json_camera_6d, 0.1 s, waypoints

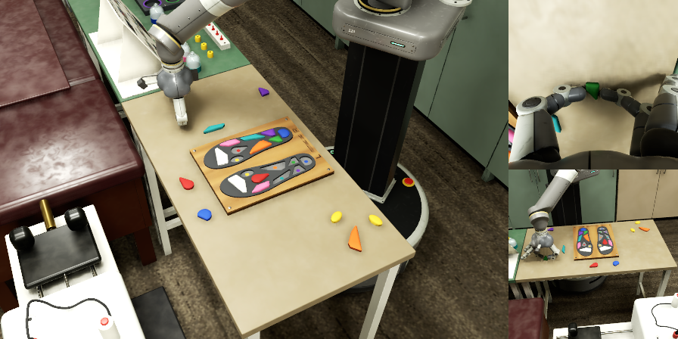R -221 -164 1517, -1 65 76, -24 -74 63, 22, tips 0 -24 158, 30 122 160, 0 21 160, -30 124 157. Base. Camera 986, -1 -69 -72
{"arm": {"position": [-0.221, -0.164, 1.517], "rotation": [-0.970, 0.181, -0.164, -0.244, -0.738, 0.629], "gripper": 0.022, "thumb": [0.000, -0.024, 0.158], "index": [0.030, 0.122, 0.160], "middle": [0.000, 0.021, 0.160], "ring": [-0.030, 0.124, 0.157]}, "base": [0.000, 0.000, 0.000]}

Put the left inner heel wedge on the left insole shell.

{"arm": {"position": [-0.220, -0.163, 1.518], "rotation": [-0.969, 0.180, -0.167, -0.245, -0.739, 0.628], "gripper": 0.022, "thumb": [0.000, -0.024, 0.158], "index": [0.030, 0.125, 0.157], "middle": [0.000, 0.021, 0.160], "ring": [-0.030, 0.124, 0.157]}, "base": [0.001, 0.000, 0.000]}
